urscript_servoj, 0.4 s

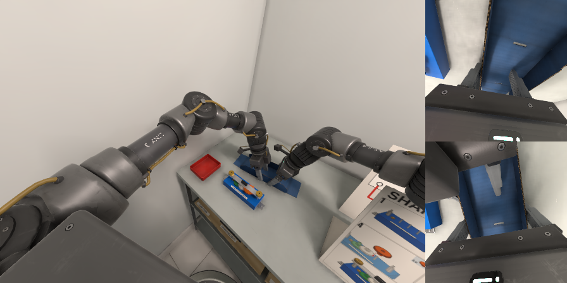R joints 88 15 -105 72 -57 9 72, 622 -72 865, 7 32 -95, 98 -22 0, 103. L joints 93 0 -121 60 -44 30 59, 610 -19 870, -8 -37 -93, 98 -22 0, 60. Torso joints 731. Base. Camera 128 34 1435, 69 31 -65, 40 -91 0
servoj([1.5381, 0.2555, -1.8342, 1.2554, -0.9881, 0.1583, 1.2641]) # right
rq_move(17) # right
servoj([1.6265, -0.0063, -2.1109, 1.0512, -0.7701, 0.5256, 1.0327]) # left
rq_move(115) # left
set_torso([0.731])
set_base([0.000, 0.000, 0.0000])

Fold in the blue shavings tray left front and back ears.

servoj([1.5367, 0.2553, -1.8313, 1.2580, -0.9889, 0.1521, 1.2738]) # right
rq_move(26) # right
servoj([1.6978, 0.1161, -2.0677, 1.2788, -0.7481, 0.3162, 1.0470]) # left
rq_move(10) # left
set_base([0.000, 0.000, -0.0001])
